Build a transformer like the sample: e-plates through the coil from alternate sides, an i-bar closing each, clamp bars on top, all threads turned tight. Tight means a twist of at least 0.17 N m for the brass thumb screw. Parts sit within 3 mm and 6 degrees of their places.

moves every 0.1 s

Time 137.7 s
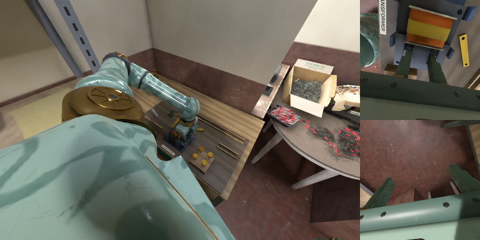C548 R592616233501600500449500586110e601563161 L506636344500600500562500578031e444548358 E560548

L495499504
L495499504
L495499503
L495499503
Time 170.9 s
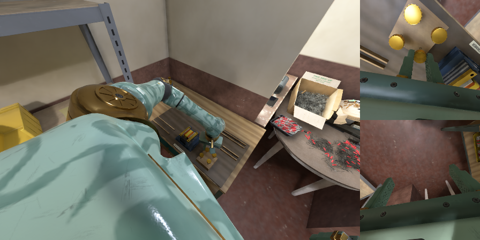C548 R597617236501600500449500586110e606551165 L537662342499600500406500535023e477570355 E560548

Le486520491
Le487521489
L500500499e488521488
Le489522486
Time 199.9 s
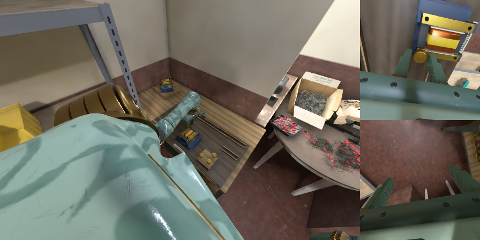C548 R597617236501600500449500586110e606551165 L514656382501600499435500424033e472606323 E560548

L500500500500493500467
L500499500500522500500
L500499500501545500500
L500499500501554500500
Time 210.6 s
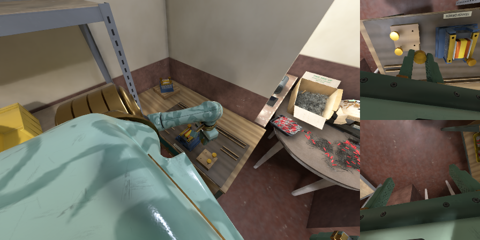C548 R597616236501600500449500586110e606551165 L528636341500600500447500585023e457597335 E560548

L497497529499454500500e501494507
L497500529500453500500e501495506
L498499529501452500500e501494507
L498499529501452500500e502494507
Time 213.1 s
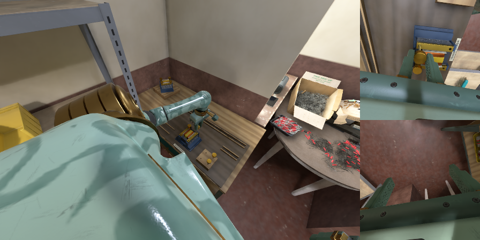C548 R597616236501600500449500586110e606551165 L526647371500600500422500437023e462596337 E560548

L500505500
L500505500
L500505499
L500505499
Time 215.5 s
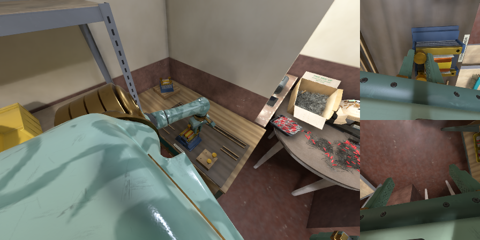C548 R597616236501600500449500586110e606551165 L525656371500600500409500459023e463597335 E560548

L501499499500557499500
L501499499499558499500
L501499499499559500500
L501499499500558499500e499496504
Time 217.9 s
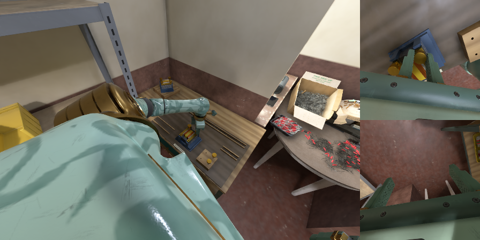C548 R597616236501600500449500586110e606551165 L525656371500600500503500400023e459585346 E560548

hold
hold
L501499499500475500510
L501499499500450500500
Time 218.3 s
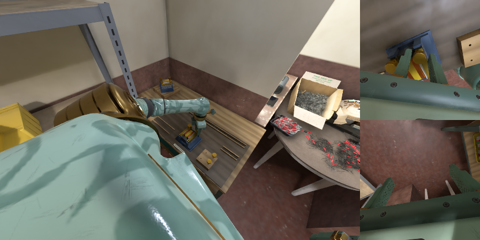C548 R597616236501600500449500586110e606551165 L526656371500600500528500404033e459585346 E560548

L500499499500441500500e500505496
L499499500500442500500
L499500501500442500500
L500500500500442500500
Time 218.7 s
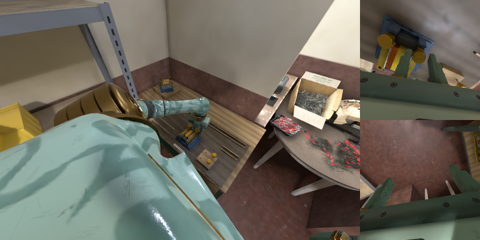C548 R597616236501600500449500586110e606551165 L526656371501600500592499462033e459587345 E560548

L500500499500441500500
L500499500500442500500
L500499500500442500500e501506495
L499500500500441501500
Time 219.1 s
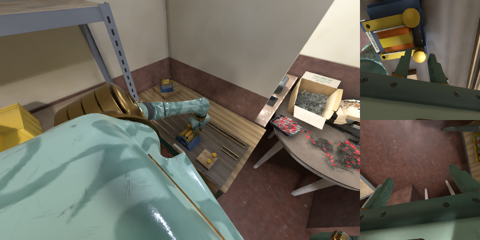C548 R597616236501600500449500586110e606551165 L526656371501600500587499549033e459589343 E560548

L499500500500442501500
L500500500500442500500
L500500500500442500500
L500499499500442500500
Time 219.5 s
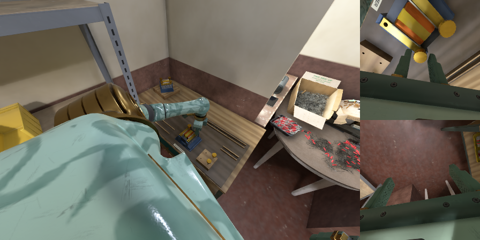C548 R597616236501600500449500586110e606551165 L526656371500600500517500599033e460590342 E560548

L500499499500442500500e502506494
L500500500500442500500
L499500500500441500500
L499500500500441500500
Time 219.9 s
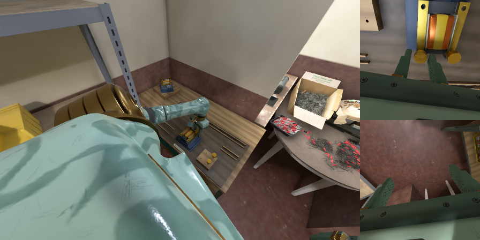C548 R597617236501600500449500586110e606551165 L525656371500600500433500574033e460593340 E560548

L500500499500443500500
L500500499499443500500
L500499500500442500500
L500499500500442500500
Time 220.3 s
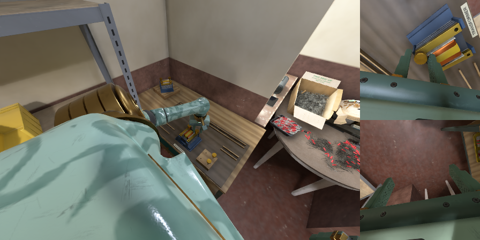C548 R597617236501600500449500586110e606551165 L526656371500600500400500495033e461595338 E560548

L500499500500441500500e504509492
L500500500500445500500
L499500500500466500500
L499500499500493500467
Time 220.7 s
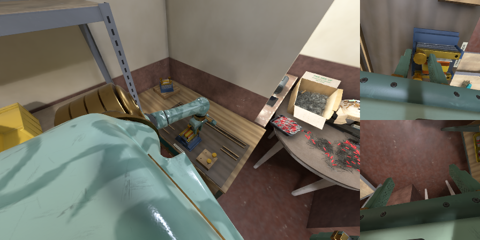C548 R597616236501600500449500586110e606551165 L525656371501600499422500437033e462598335 E560548

L500500499500524500500
L500499500500548500500
L500499500500557500500
L500499500500558500500
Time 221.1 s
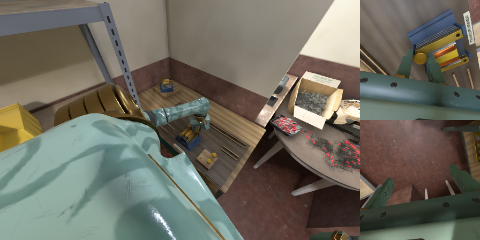C548 R597616236501600500449500586110e606551165 L525656371500600500400500502023e462595337 E560548

L500500500500558500500
L501499500500558500500e499496504
L501499500500558499500
L502499500500558499500
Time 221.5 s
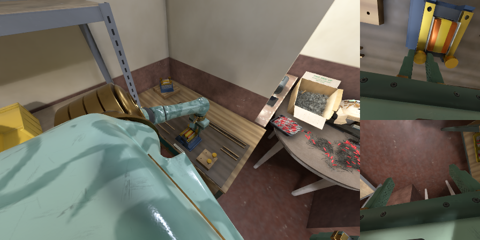C548 R597616236501600500449500586110e606551165 L525656371500600500431500572023e460593340 E560548

L502499500500559500500
L502499500500559500500
L502499499500558500500e500497502
L502499499500558500500
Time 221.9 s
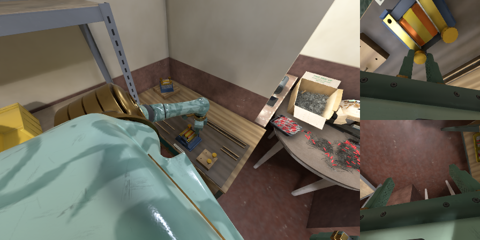C548 R597616236501600500449500586110e606551165 L525656371499600500524500597023e460591342 E560548

L503499499499558499500
L503499498499558499500
L502499498499558499500
L502499498499559500500e500499502
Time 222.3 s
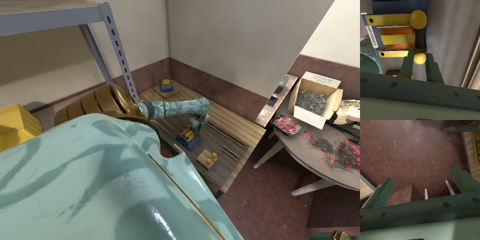C548 R597617236501600500449500586110e606551165 L525656371500600500591500542023e459588343 E560548

L502499498499558500500
L502499498500558500500
L502499498500558500500
L501499498499558500500
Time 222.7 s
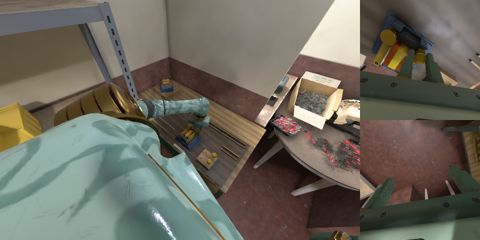C548 R597616236501600500449500586110e606551165 L525656371500600501594500465023e459587345 E560548

L501499498499558500500e500498501
L501499498499558500500
L501499498500558500500
L500499498500555500500
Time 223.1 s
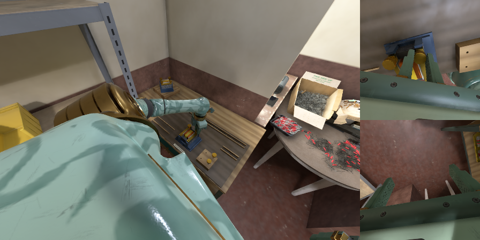C548 R597616236501600500449500586110e606551165 L526656371500600500522500402023e459586346 E560548

L500499498500533500500
L500499499500511500500
hold
hold
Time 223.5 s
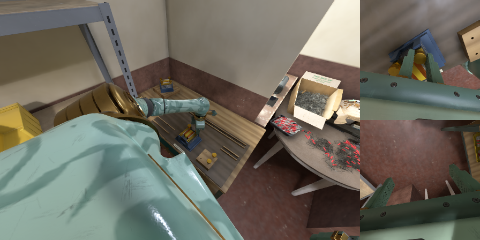C548 R597616236501600500449500586110e606551165 L525656371500600500502500400023e459585346 E560548

L500499499500475500510
L500499499500450500500e500504496
L500499499500442500500
L500499500500442500500
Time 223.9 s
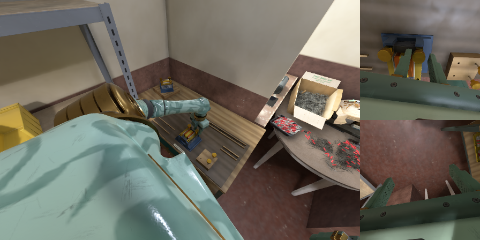C548 R597617236501600500449500586110e606551165 L526656371500600500567500426033e459586345 E560548

L500500500500442500500
L499500500500442500500
L499500500500442500500
L500500499500442500500e501506496
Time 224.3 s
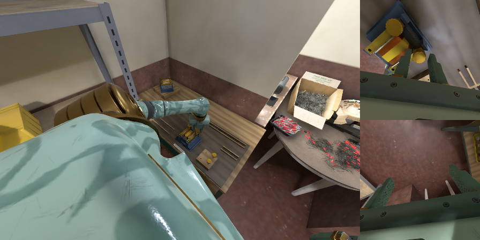C548 R597617236501600500449500586110e606551165 L526656371501600500600499506033e459587344 E560548

L500499499500441500500
L500499500500442500500
L500499501500442500500
L499500500500442501500
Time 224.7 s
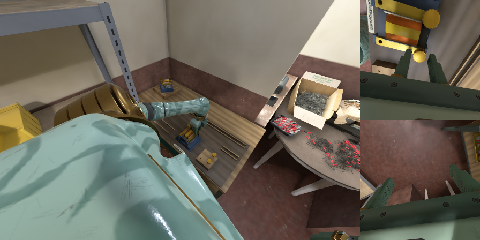C548 R597616236501600500449500586110e606551165 L526656371501600500566500575033e459589343 E560548

L499500499500442501500e502506494
L500500499500442500500
L500500500500442500500
L500500500500442500500
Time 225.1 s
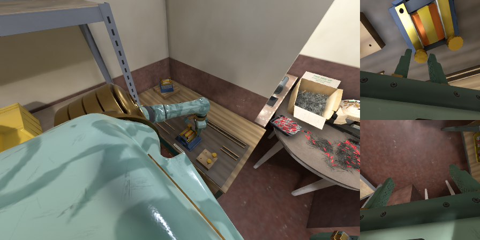C548 R597617236501600500449500586110e606551165 L526656371500600500472500596033e460591341 E560548

L500499500500442500500
L500499500500442500500
L500500499500442500500
L499500499500442500500e502507493
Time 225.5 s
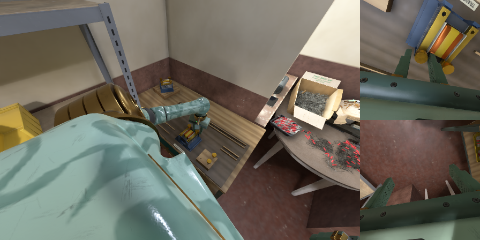C548 R597616236501600500449500586110e606551165 L526656371500600500408500539033e461593339 E560548

L499500500500441500500
L500500500500442500500
L500499500500442500500
L500499499500446500500
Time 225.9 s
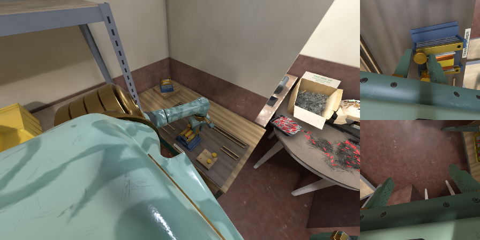C548 R597617236501600500449500586110e606551165 L526656371500600499408500462033e462596336 E560548

L500500500500467500500
L500500500500492500467
L500500500500524500500
L500499500500548500500
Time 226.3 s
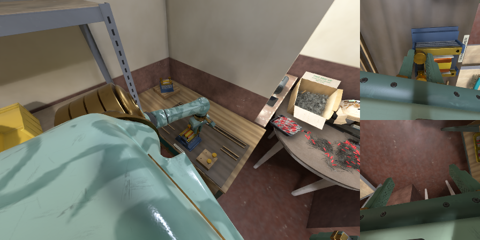C548 R597617236501600500449500586110e606551165 L526656371500600499409500459023e462596336 E560548

L500499500500557500500e497496505
L500499500500559499500
L501499500500559499500
L501499500500558499500
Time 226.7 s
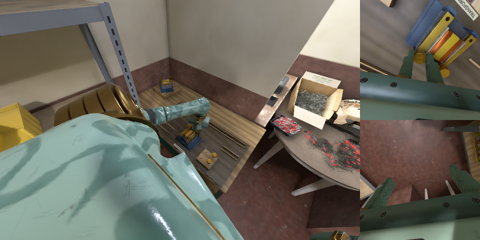C548 R597616236501600500449500586110e606551165 L525656371500600500411500546023e461594339 E560548

L502499500500558499500
L502499500500558499500
L502499500500558499500e500497502
L502499500500558499500
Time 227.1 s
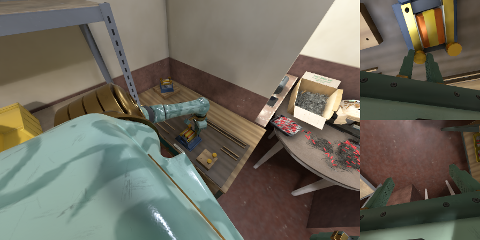C548 R598616236501600500449500586110e606551165 L525657371500600500480500598023e460592341 E560548

L502499499499558499500
L503499499499558499500
L503499499499558500500
L503499498499559500500
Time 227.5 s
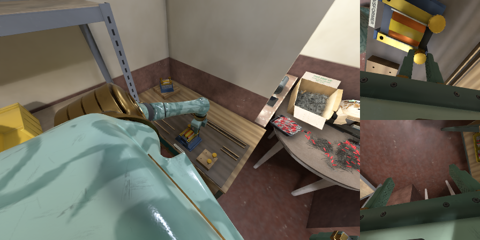C548 R598617236501600500449500586110e606551165 L525657371499600500564500577023e460589343 E560548

L502499498499559499500e499499502
L502499498499558499500
L502499498499558499500
L502499497499558500500
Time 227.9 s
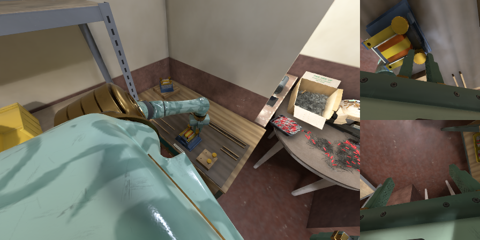C548 R597616236501600500449500586110e606551165 L525656371500600500600500498023e459588344 E560548

L502499497500558500500
L501499497500558500500
L501499497499558500500e500499500
L501499498499559500500
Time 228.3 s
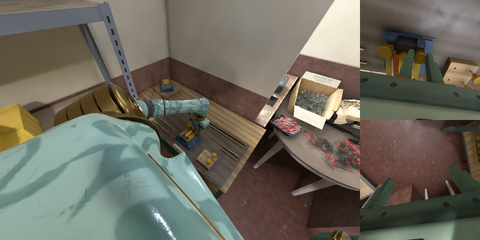C548 R597616236501600500449500586110e606551164 L525656371500600500569500428023e459586345 E560548

L500499498499558500500
L500499498500554500500
L500499498499533500500
L500499499499512500500
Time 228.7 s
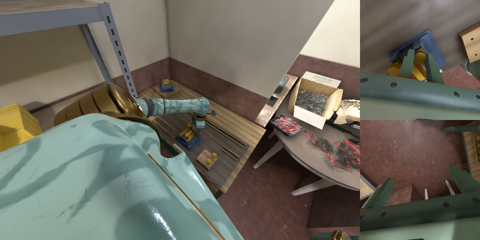C548 R597616236501600500449500586110e606551165 L526656371500600500503500400023e459585346 E560548

hold
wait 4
L499498499
hold
hold
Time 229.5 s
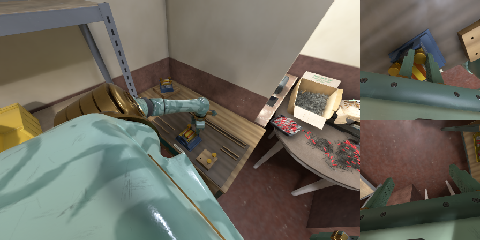C548 R597616236501600500449500586110e606551165 L525656371500600500502500400023e459585346 E560548

hold
L499498499500475500510
L499498499500450500500
L499498499500442500500e500505496
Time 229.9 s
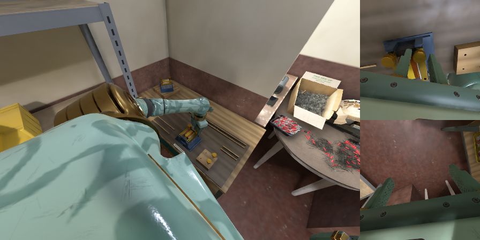C548 R597616236501600500449500586110e606551165 L525656371500600500538500408033e459585346 E560548

L500500499499442500500
L500500499500442500500
L500500500500441500500
L500500500500442500500
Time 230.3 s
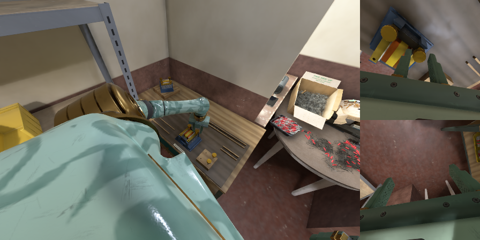C548 R597616236501600500449500586110e606551165 L525656371501600500599499484033e459587345 E560548

L500500500500442500500
L500499500500442500500
L499499499500442500500e501505496
L499500499500442500500
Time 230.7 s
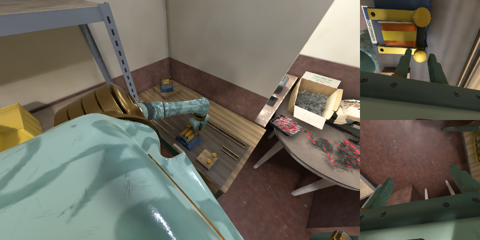C548 R597617236501600500449500586110e606551165 L525656371501600500575499567033e459589343 E560548

L500500500500442500500
L500500500499442501500
L500500500499442500500
L500499500500441500500
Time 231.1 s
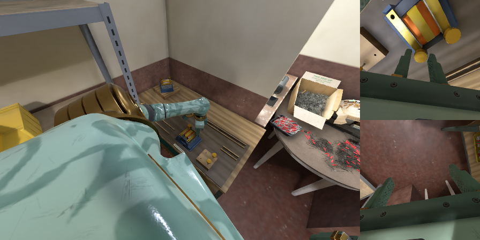C548 R597617236501600500449500586110e606551165 L525656371500600500494500600033e460590342 E560548

L499499500500442500500e502507494
L499500499500442500500
L500500499500442501500
L500499500500442501500
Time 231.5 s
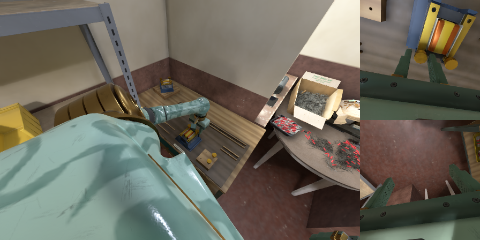C548 R597617236501600500449500586110e606551165 L526656371500600500419500558033e461593340 E560548

L500500500500442500500
L499500500500442500500
L500499499500441500500
L500499499500441500500
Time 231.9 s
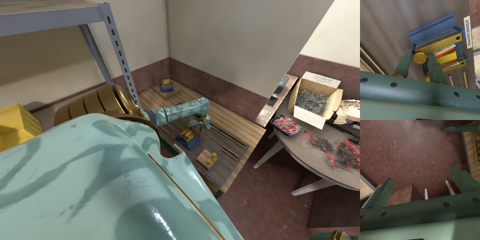C548 R597617236501600500449500586110e606551165 L526656370500600499404500473033e461595337 E560548

L500500500500446500500e503508492
L500500500500467500500
L500500500500493500467
L500500500501524500500
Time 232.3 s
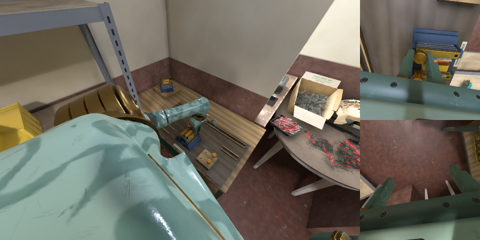C548 R597616236501600500449500586110e606551165 L526656371500600499421500438023e462597335 E560548

L499500500501547500500
L500500500500556500500
L500500500500559500500
L500500500500558500500e499495504
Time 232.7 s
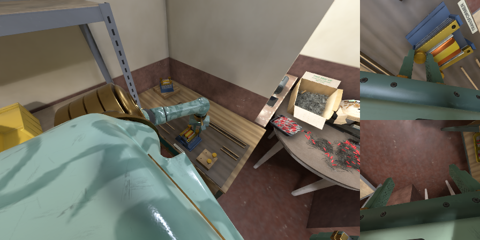C548 R597616236501600500449500586110e606551165 L525656371500600500403500524023e461594339 E560548

L501500500500558500500
L501500500500559500500
L501500500500558500500
L502499500500558500500e499497504
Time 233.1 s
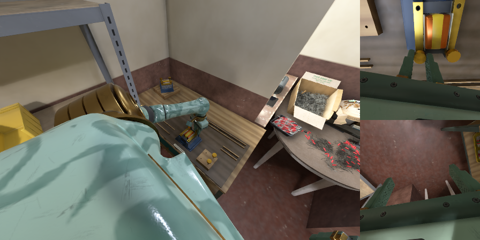C548 R598617236501600500449500586110e606551165 L525656371500600500449500586023e460592341 E560548

L502499500500558500500
L502499499500558499500
L502499499500558499500
L502499498500558500500
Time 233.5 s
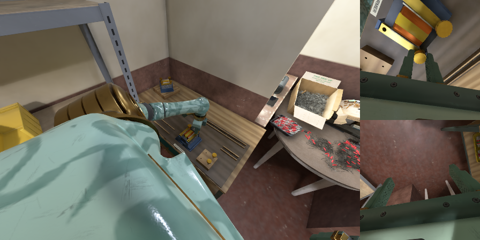C548 R597616236501600500449500586110e606551165 L525656371500600500545500589023e459589343 E560548

L502499498500558500500e501498501
L502499498499559500500
L502499497499558500500
L502499497499558500500
